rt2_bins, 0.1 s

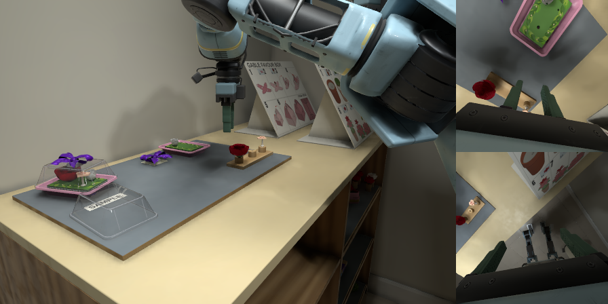R 401 -8 298, 0 0 -100, 0 -100 0, 110. L 566 323 90, 1 -1 -100, 81 -58 1, 38. Base. Camera -196 683 259, 87 -41 -28, -43 -90 -1

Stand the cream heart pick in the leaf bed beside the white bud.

0 128 128 128 128 128 128 0 119 114 128 128 128 105 167 128 128 128
